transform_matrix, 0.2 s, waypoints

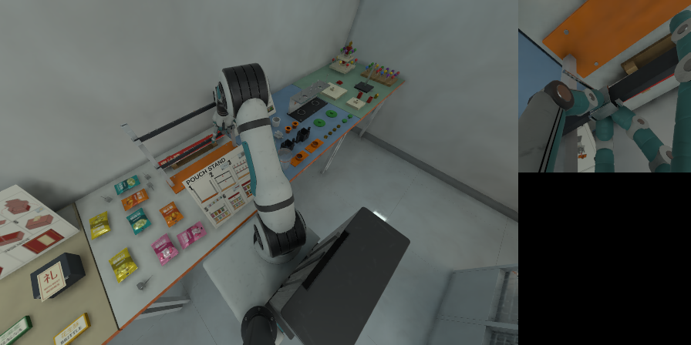R 687 -230 199, 28 -2 -96, 96 0 28, 14, tips 0 -15 145, 89 -29 145, 9 12 147, -9 12 147, -89 -29 145. Base. Camera -5 137 863, 42 -39 -82, -68 -73 0
matrix: 0.008 0.960 0.281 0.687 1.000 -0.003 -0.017 -0.230 -0.016 0.281 -0.959 0.199; gripper: 0.014; thumb: 0.000 -0.015 0.145; index: 0.089 -0.029 0.145; middle: 0.009 0.012 0.147; ring: -0.009 0.012 0.147; little: -0.089 -0.029 0.145
base: 0.000 0.000 0.000

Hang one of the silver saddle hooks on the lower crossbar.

matrix: 0.007 0.959 0.284 0.687 1.000 -0.002 -0.018 -0.230 -0.017 0.284 -0.959 0.199; gripper: 0.000; thumb: 0.000 -0.009 0.143; index: 0.090 -0.029 0.145; middle: 0.007 0.006 0.144; ring: -0.007 0.007 0.144
